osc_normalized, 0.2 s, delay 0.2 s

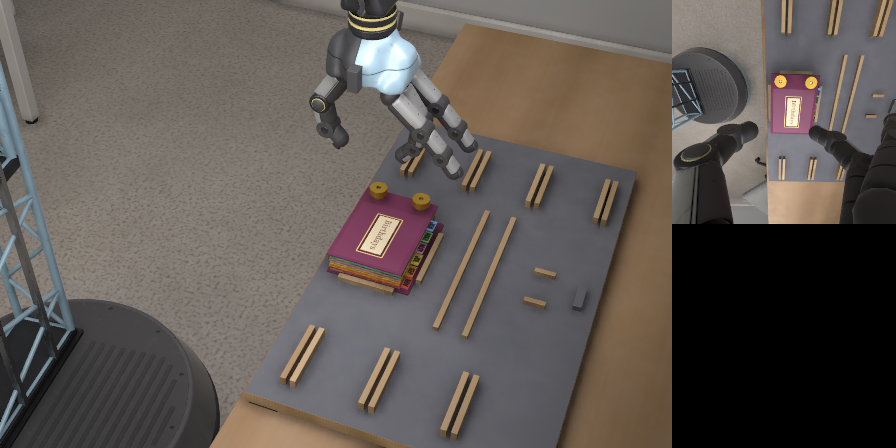R 611 43 195, 1 0 -100, 99 -13 1, 67, tips 0 -47 173, 30 125 157, 0 44 175, -30 125 157. Camera 867 -978 1002, -21 71 -67, 96 28 -1

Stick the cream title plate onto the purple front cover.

[-0.001, 0.000, 0.005, 0.000, 0.000, 0.000, -0.33, 0.000, -0.050, 0.002, 0.000, 0.000, 0.000, 0.000, 0.044, -0.002, 0.000, 0.000, 0.000]
